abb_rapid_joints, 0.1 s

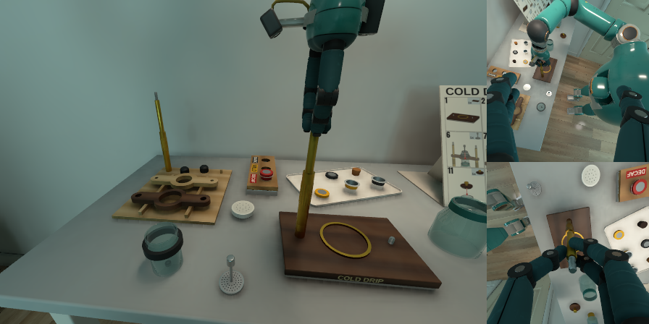R joints 85 56 -55 107 90 -101 90, 450 -154 991, 0 0 -100, 93 -37 0, 0, tips 0 -8 145, 12 9 146, -12 5 146. L joints 112 55 -29 77 -49 107 -101, 380 85 1381, -16 -67 -72, -98 5 17, 126, tips 0 75 145, 12 -74 147, -12 -74 147. Torso joints 468. Base. Head -9 24. Camera 199 -14 1052, 90 -14 -41, -15 -99 0
T_ROB_R: MoveAbsJ [84.8,56.1,-55.0,106.8,90.4,-100.9,89.9], vmax, fine, tool0;
T_ROB_R: g_MoveTo 0.0;
T_ROB_R: Set_thumb [0.0,-8.4,145.2];
T_ROB_R: Set_index [11.5,9.4,146.3];
T_ROB_R: Set_middle [-11.5,5.4,145.8];
T_ROB_L: MoveAbsJ [111.9,54.8,-28.7,76.9,-48.8,106.8,-100.6], vmax, fine, tool0;
T_ROB_L: g_MoveTo 126.1;
T_ROB_L: Set_thumb [0.0,75.1,145.4];
T_ROB_L: Set_index [11.5,-74.1,146.5];
T_ROB_L: Set_middle [-11.5,-74.1,146.5];
Set_torso [468.0];
Set_base [0.0,0.0,0.0];
Set_head [-8.6,24.0];

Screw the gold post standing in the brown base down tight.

T_ROB_R: MoveAbsJ [85.2,55.8,-55.3,106.5,90.3,-100.9,117.0], vmax, fine, tool0;
T_ROB_R: Set_thumb [0.0,-1.5,142.3];
T_ROB_R: Set_index [11.5,4.2,144.4];
T_ROB_R: Set_middle [-11.5,1.7,144.3];
T_ROB_L: MoveAbsJ [112.0,54.8,-28.6,76.9,-48.8,106.8,-100.5], vmax, fine, tool0;
Set_base [-0.1,0.1,0.0];
